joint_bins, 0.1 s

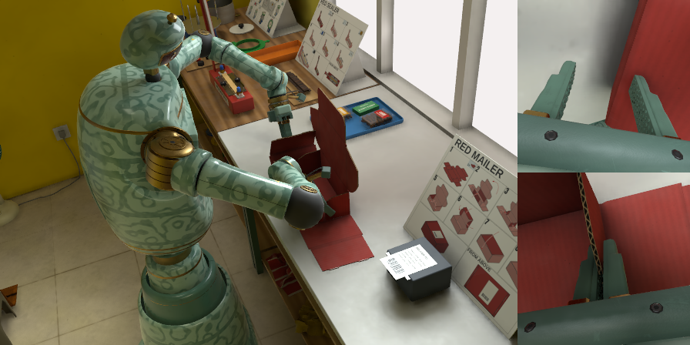R joints 80 34 -108 117 53 -90 126, 475 -123 817, 57 0 -82, 0 -100 0, 3. L joints 91 59 -105 107 119 -58 54, 451 207 868, 1 -49 -87, 1 -87 49, 55. Torso joints 302. Base. Camera 109 -1281 1845, 12 81 -58, 96 -24 -13

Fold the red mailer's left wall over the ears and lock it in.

128 128 128 128 128 128 128 0 129 120 128 130 122 132 139 128 128 128 128 128
